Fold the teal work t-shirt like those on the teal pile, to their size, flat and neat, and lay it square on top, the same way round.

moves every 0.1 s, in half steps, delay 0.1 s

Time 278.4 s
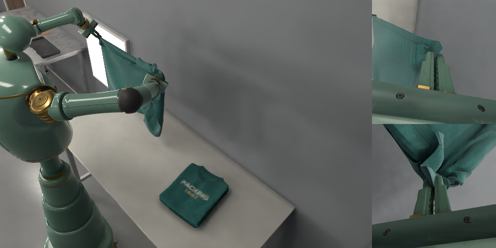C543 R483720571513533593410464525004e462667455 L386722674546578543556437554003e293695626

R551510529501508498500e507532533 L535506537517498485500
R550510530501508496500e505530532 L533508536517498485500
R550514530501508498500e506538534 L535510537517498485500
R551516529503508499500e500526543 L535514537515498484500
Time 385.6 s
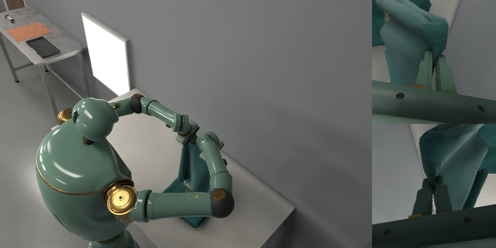C543 R551761473525587542440548436007e542706378 L527759494532588536559452564007e459727524

hold
hold
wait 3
R502498507503500499500 L499500508503500499500
R504498519503500497500 L502498518503500497500
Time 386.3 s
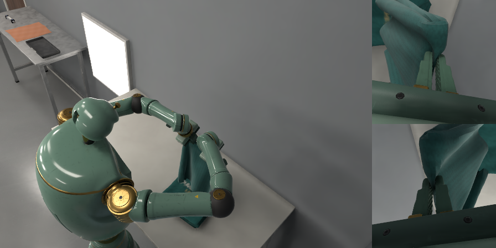C543 R551761473525587542440548436007e542706378 L527759494532588536559452564007e459726524

R507498531504498495500 L505498530506498496500
R511498539507498494500 L508498540506498496500
R513498544507498492500 L510500547508498495500
R515496549509498493500 L511498549509498493500
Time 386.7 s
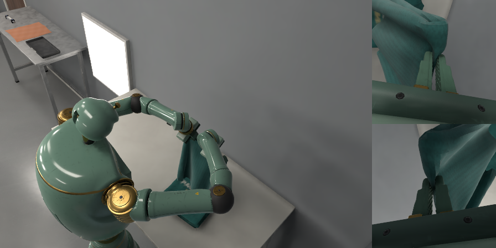C543 R553761480527585545442552437007e542707382 L529759501534585540557448563007e457728526

R516496551509498493500 L512496552510498491500
R516496551510498491500 L514496553510496491500
R519498550510498491500 L515498551512496492500
R520498548510498491500 L515498551512498492500
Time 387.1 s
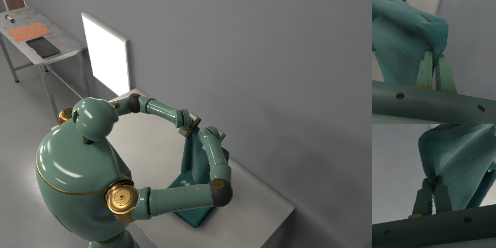C543 R556761491531581551446559440007e542709389 L532758511538580546553441561007e455730529

R522498549510498491500 L517498550509498493500
R522496547510498491500 L519498550509498493500
R524496548510498491500 L522500549512498492500
R527498547510498491500 L522500547512498492500
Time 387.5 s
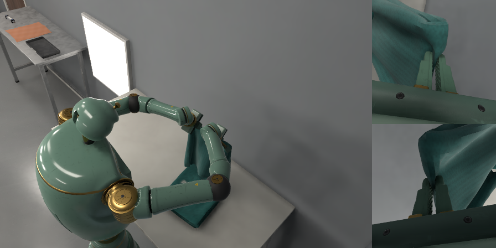C543 R560760501534575556450565443007e542712397 L536758522541575551549434557007e453732531

R529498546511498489500 L526498544512498492500
R531498542513500490500 L526498544512498492500
R533498543513500490500 L528500543513498490500
R533500541513500490500 L529502541513500490500
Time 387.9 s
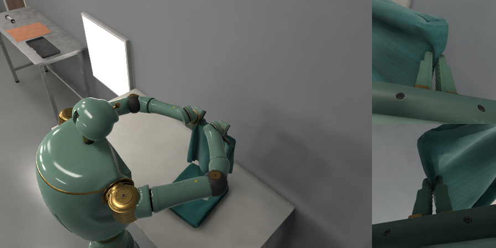C543 R566761511538569562455572447007e541716404 L541759531545568558545427552007e452732531

R533504541513502490500 L529504541513502490500
R533506541513502490500 L529506541513502490500
R532508540513502490500 L529508541513500490500
R532510538513502490500 L528510539512500492500
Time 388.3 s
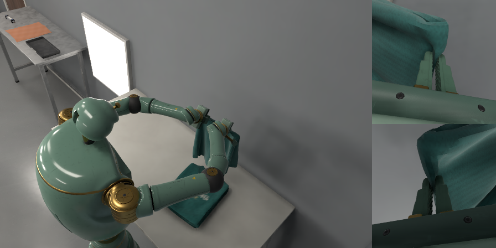C543 R573762520542561567459579453007e539720411 L548760540549560563540420545007e453733531

R535510537513502488500 L528512539512500492500
R533512536511502489500 L529512537510502491500
R529510535511502489500 L527510534510502491500
R527510530510502491500 L523508530510500491500
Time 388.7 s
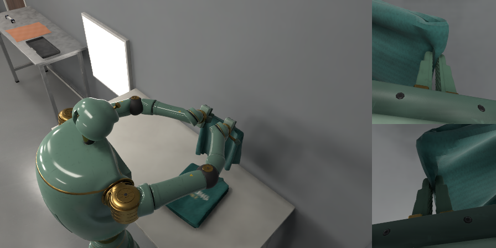C543 R579765528546553571464584460007e535725418 L554763548553553566535415539007e454734528

R524506522509500493500 L517506524509500493500
R516504515506500496500 L511504515
R510500506503502497500 L506502507503500497500
L501498503
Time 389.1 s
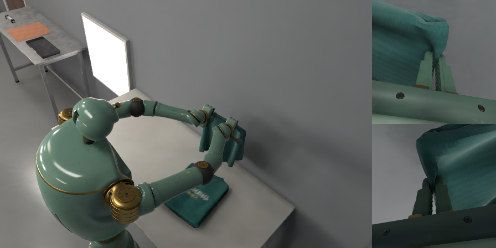C543 R583767533548548574468588464007e531729425 L558765552555548569532412535007e456734526

hold
hold
hold
R500506496 L496506499
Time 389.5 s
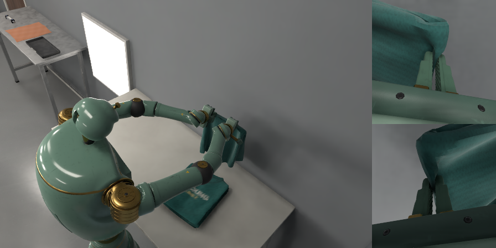C543 R584767533548547574468588465007e531729425 L558765552555547569532412535007e456734526

R498514495 L494514498499500502500
R495524490 L492524493
R492532486497500501500 L488532487497498503500
R489536479497500503500 L482538480497498503500
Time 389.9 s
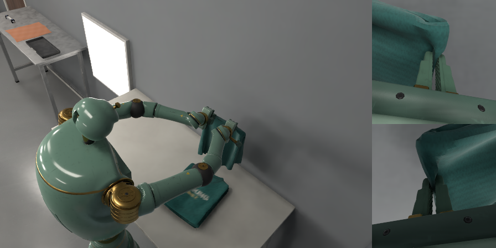C543 R583771532548547574468588465007e531731425 L557769551555548568533412535007e456736526

R482538474497500503500e515510474 L480536475497498503500
R477536465495500502500e519510462 L473534470497498503500
R473532459495500502500 L469530464495498502500
R470530456494500504500 L467530459495498502500e486518508
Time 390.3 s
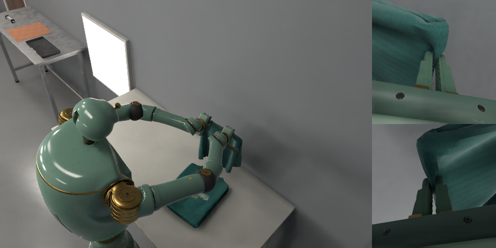C543 R579778526547551572466586462007e534734419 L553776546553551567534414538007e454741526

R470530456 L467530459496498505500
R470530456497500503500 L467530459496498505500
R471532459495500502500 L467530459
R471530459495500502500 L468530460497498503500
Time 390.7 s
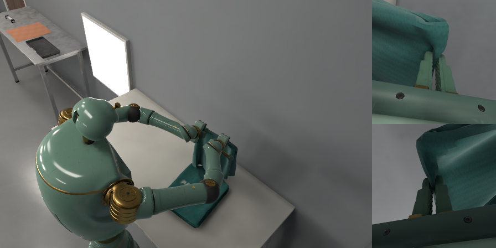C543 R572785518545554571464584459007e537737410 L546783537552555566536416541007e451745528

R471530459495500502500 L468530462497498503500
R469532458497500503500 L468530462496498505500
R469532458497500503500 L468530462497498503500
R471532459495500502500 L468530462497498503500e493522495
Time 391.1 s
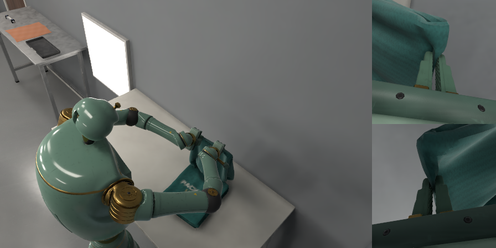C543 R566791510544557570462582457007e538741402 L540789529550558565537418544007e449751527

R471532459495498502500 L468532462497498503500
R470532461495498502500 L470532462497498503500
R473534459497500503500 L470532461497500503500
R473534459497500503500 L470532462497500503500
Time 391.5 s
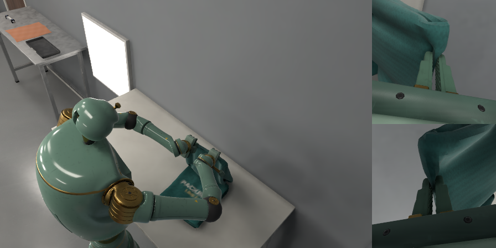C543 R559798502542560568462580454007e539745395 L534796521549560564538420546007e447756526

R472534461495500502500 L470534462497498503500
R472536461495500502500 L470536462496498505500
R472538461495500502500 L470536462496498505500
R472536461497500503500 L471536465497498503500e492520488
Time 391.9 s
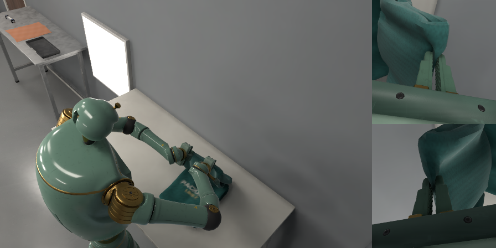C543 R554805494540562567460578451007e538748389 L528803513547563562540422549007e445762523

R472536461497500503500 L471536465497500503500
R472538461495500502500e496512477 L471536465497500503500
R474540462495500502500 L471538463497498503500
R473540464495500502500 L473538466497498503500
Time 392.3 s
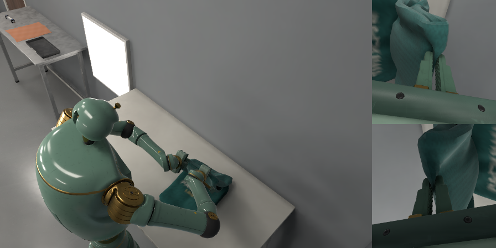C543 R548813487539565565459576449007e537752384 L522811505546565560541424551007e443767521

R473540464 L473538466497498503500
R473540464496500500500 L473538466495500502500
R475540465495500502500 L472540468
R475540465 L472540468497498503500
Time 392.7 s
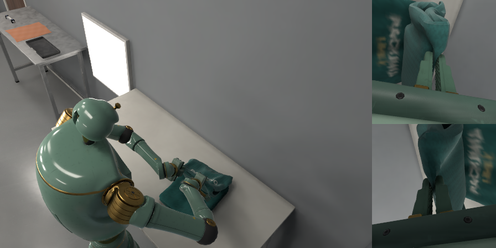C543 R542821479538567564458574447007e535756379 L516819498544568559542427553007e441772516

R474542466497500503500 L472542468497498503500e493518478
R476544467496498500500 L474542466497498501500
R478544468496498500500 L476544469497498501500
R478544468 L476544469497498503500
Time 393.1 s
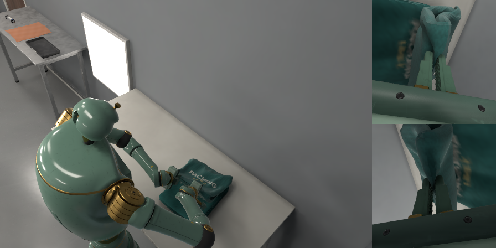C543 R537830473536569562457572445007e532760375 L511828491543569558543428555007e439777512

R478544468496500500500 L476544469495498502500
R478544468496500500500 L473544470
R477544470496498500500 L475546471
R477544470 L476546469497498501500
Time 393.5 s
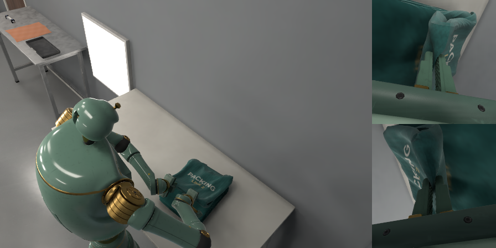C543 R533839467535571561457570443007e529764372 L506837485541571557543430557007e436781507

R479544470496498499500 L476544469496498499500e496512477
R479542470 L475546471496498499500
R479540472496500499500e487514495 L477544472496498499500
R482536474496500499500 L478540474
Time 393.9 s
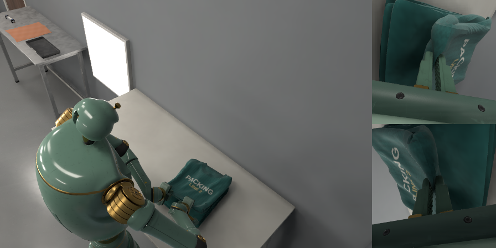C543 R528848461534572560458569441007e526768370 L501847479541572556541431559007e435783502

R485530477 L481534478496500499500
R488522482499500497500 L487526484
R492514488 L491516490
R496508494498500499500 L493508495
